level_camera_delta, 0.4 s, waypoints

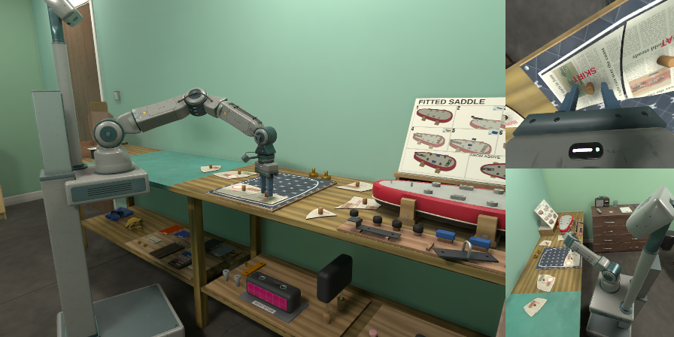R 46 382 1290, 0 100 0, -45 0 89, 42. Base. Camera 421, -1 22 98, 100 3 0

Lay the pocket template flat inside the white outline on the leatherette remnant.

R480430530500489500500
